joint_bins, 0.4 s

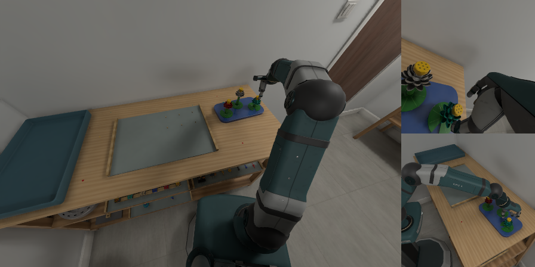R joints 10 31 79 32 0, 720 -101 127, 0 0 -100, 99 -17 0, 39, tips 15 9 124, 15 84 125, 6 43 74. Torso joints 492. Camera 14 181 615, 60 6 -80, 10 -99 0

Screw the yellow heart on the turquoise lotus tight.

128 102 131 152 128 106 128 128 128 128 128 128 128 128 128 128
